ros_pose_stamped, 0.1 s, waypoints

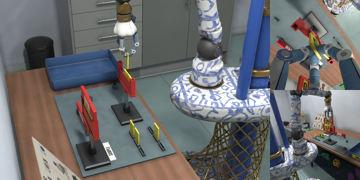R 435 90 1100, -4 0 -100, -57 82 2, 4, tips 0 -10 145, 11 6 147, -7 2 145. Base. Camera 521 1517 1833, -7 -84 -54, -100 9 0
pose: {position: {x: 0.4347, y: 0.0902, z: 1.1002}, orientation: {x: 0.299, y: -0.954, z: -0.007, w: 0.019}}
gripper: {position: 0.0036}
thumb: {thumb_x: 0.0000, thumb_y: -0.0099, thumb_z: 0.1453}
index: {index_x: 0.0108, index_y: 0.0059, index_z: 0.1465}
middle: {middle_x: -0.0067, middle_y: 0.0022, middle_z: 0.1454}
base: {forward: 0.0000, left: 0.0000, turn_left: 0.000}

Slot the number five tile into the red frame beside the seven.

pose: {position: {x: 0.4531, y: 0.0775, z: 1.0857}, orientation: {x: 0.381, y: -0.924, z: -0.005, w: 0.020}}
gripper: {position: 0.0000}
thumb: {thumb_x: 0.0000, thumb_y: -0.0068, thumb_z: 0.1438}
index: {index_x: 0.0035, index_y: 0.0024, index_z: 0.1429}
middle: {middle_x: -0.0008, middle_y: 0.0002, middle_z: 0.1429}
base: {forward: 0.0003, left: 0.0001, turn_left: 0.000}
